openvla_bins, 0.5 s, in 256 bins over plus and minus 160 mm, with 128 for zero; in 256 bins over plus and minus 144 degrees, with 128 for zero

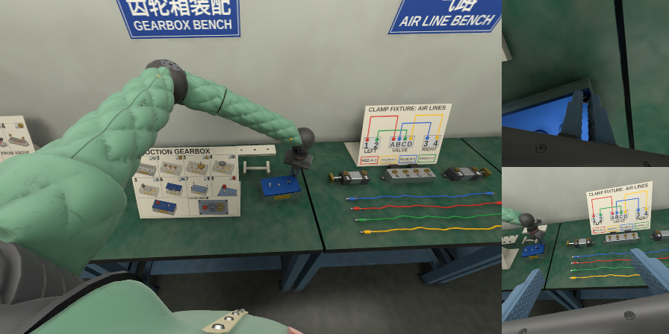R 655 65 229, -17 -29 94, 98 -15 12, 110. L 200 33 922, 0 68 74, 92 28 -26, 9. Base. Head 16 47. Camera 1588, -1 -68 -73

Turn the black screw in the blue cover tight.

128 128 128 128 128 128 255 128 128 128 128 163 166 1 128 128 128 128 128
